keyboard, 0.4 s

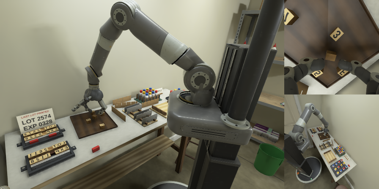R -283 526 886, -6 100 1, -98 -6 18, 27, tips 0 -26 158, 30 125 157, 0 24 160, -30 125 157. Base. Camera 571, 2 39 92, 100 -6 0

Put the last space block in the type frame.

> f7 s1
